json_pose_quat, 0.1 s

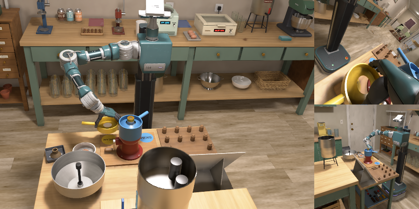R 396 -287 129, 2 0 -100, -34 94 -1, 96, tips 16 -23 117, 21 112 121, 4 109 125, -12 104 122, -28 102 103. Base. Camera 1783 -324 1209, -81 18 -56, 17 98 8
{"arm": {"position": [0.396, -0.287, 0.129], "rotation": [0.009, -0.174, 0.985, -0.002], "gripper": 0.096, "thumb": [0.016, -0.023, 0.117], "index": [0.021, 0.112, 0.121], "middle": [0.004, 0.109, 0.125], "ring": [-0.012, 0.104, 0.122], "little": [-0.028, 0.102, 0.103]}, "base": [0.000, 0.000, 0.000]}

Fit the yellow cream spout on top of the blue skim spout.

{"arm": {"position": [0.396, -0.287, 0.181], "rotation": [0.007, -0.174, 0.985, -0.002], "thumb": [0.013, -0.021, 0.117], "index": [0.021, 0.102, 0.124], "middle": [0.004, 0.098, 0.127], "ring": [-0.013, 0.102, 0.122]}}
